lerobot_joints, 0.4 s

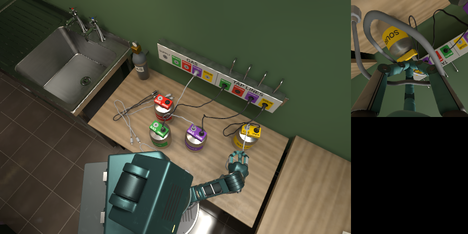R joints -10 2 131 11 -106 -66, 433 191 248, 36 81 -47, -20 56 81, 1, tips 0 -10 152, 8 4 153, -7 4 153. Torso joints 728. Base. Camera 113 -41 1293, 1 41 -91, 100 -8 -2
{"j1.pos": -9.6, "j2.pos": 1.5, "j3.pos": 131.1, "j4.pos": 11.5, "j5.pos": -105.9, "j6.pos": -66.3, "grip.pos": 1, "thumb_x.pos": 0.0, "thumb_y.pos": -9.8, "thumb_z.pos": 152.0, "index_x.pos": 7.7, "index_y.pos": 4.4, "index_z.pos": 152.5, "middle_x.pos": -6.6, "middle_y.pos": 3.8, "middle_z.pos": 152.6, "t1.pos": 728.2, "forward.pos": 0.0, "left.pos": 0.0, "turn_left.pos": 0.0}

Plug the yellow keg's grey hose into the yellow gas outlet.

{"j1.pos": -5.7, "j2.pos": -2.9, "j3.pos": 128.6, "j4.pos": 8.3, "j5.pos": -101.8, "j6.pos": -72.1, "grip.pos": 0, "thumb_x.pos": 0.0, "thumb_y.pos": -9.5, "thumb_z.pos": 151.1, "index_x.pos": 6.5, "index_y.pos": 3.3, "index_z.pos": 151.7, "middle_x.pos": -4.3, "middle_y.pos": 2.7, "middle_z.pos": 151.4, "t1.pos": 728.2, "forward.pos": 0.0, "left.pos": 0.0, "turn_left.pos": 0.0}
